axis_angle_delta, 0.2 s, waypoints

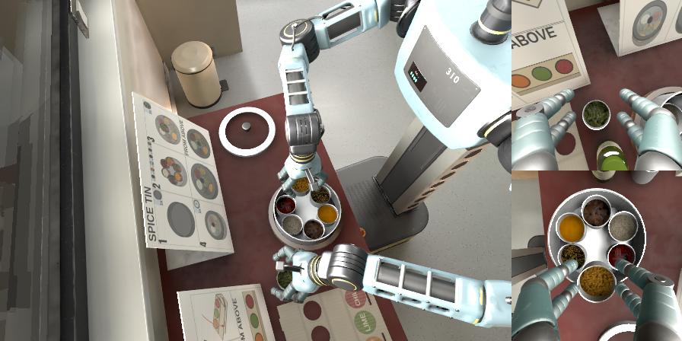R 455 59 115, 1 18 -98, 100 -7 0, 49, tips 19 -33 131, 19 32 131, -19 33 131, -19 -34 131. L 589 254 103, 49 -23 -84, -42 -91 0, 61, tips 19 38 131, 19 -38 131, -19 -38 131, -19 38 131. Base. Camera 632 345 910, -8 -42 -90, -94 33 -7

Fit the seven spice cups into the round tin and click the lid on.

right position: -0.1 -0.1 -0.5; rotation: 0.97 -0.23 0.00 1.3; gripper: 5.3; thumb: 0.0 -0.2 0.0; index: 0.0 0.2 0.0; middle: 0.0 -1.6 -0.4; ring: 0.0 1.6 -0.4
left position: 0.0 0.0 0.0; gripper: 6.1; index: 0.0 0.0 0.0; middle: 0.0 0.0 0.0; ring: 0.0 0.0 0.0
base: 0.0 0.0 0.0
